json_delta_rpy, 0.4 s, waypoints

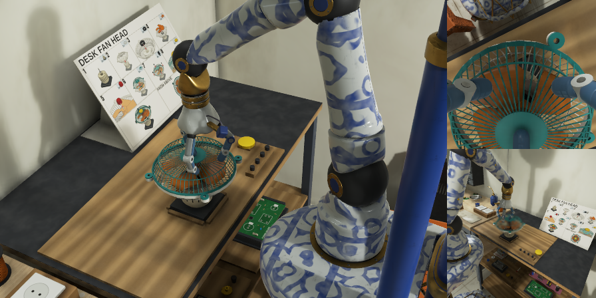R 415 -21 179, -7 5 -100, 82 57 -4, 64, tips 0 -39 142, 35 20 142, -35 20 142. Base. Camera -107 801 960, 39 -69 -61, -88 -47 -4

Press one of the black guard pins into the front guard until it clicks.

{"arm": {"position": {"x": 1.7, "y": -0.9, "z": 11.3}, "grip": 0.46, "thumb": {"thumb_x": 0.0, "thumb_y": -0.9, "thumb_z": 0.6}, "index": {"index_x": -0.3, "index_y": 0.0, "index_z": 0.3}, "middle": {"middle_x": 0.7, "middle_y": -0.4, "middle_z": 0.1}}}
